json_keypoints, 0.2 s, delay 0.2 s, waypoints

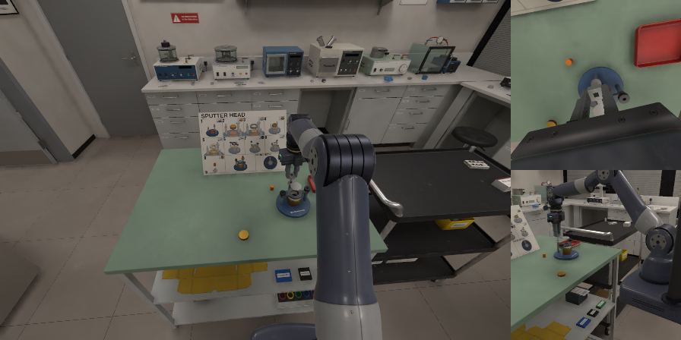R 645 37 130, 0 -1 -100, 27 -96 1, 23. Base. Head 3 40. Camera 27 157 674, 76 3 -65, 4 -100 0
{"arm": {"points": [645.6, 37.6, 249.6, 639.4, 57.5, 129.5, 651.2, 16.1, 129.8]}, "base": [0.0, 0.0, 0.000], "head": [0.044, 0.704]}

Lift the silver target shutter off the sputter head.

{"arm": {"points": [628.0, 88.6, 263.8, 623.6, 104.6, 143.6, 633.1, 70.6, 144.0]}, "base": [0.0, -0.1, -0.001], "head": [0.039, 0.703]}
